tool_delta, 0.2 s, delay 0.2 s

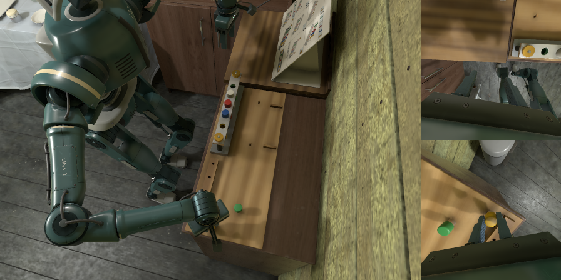R -60 875 186, 0 100 0, -86 0 -51, 24. L 15 737 843, 0 100 0, -42 0 -91, 60. Base. Camera 917, -6 87 49, 100 7 0

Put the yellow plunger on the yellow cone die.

R492494477500500500476 L500500500 B500500500
